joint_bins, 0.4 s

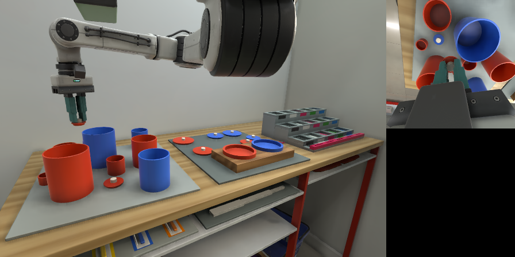R joints 13 91 -85 115 94 -94 70, 730 294 185, 0 0 -100, 54 -84 0, 16. Torso joints 450. Base. Camera 58 180 316, 90 -34 -26, -35 -94 2

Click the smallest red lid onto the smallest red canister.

88 120 121 111 115 132 132 0 129 128 128 128
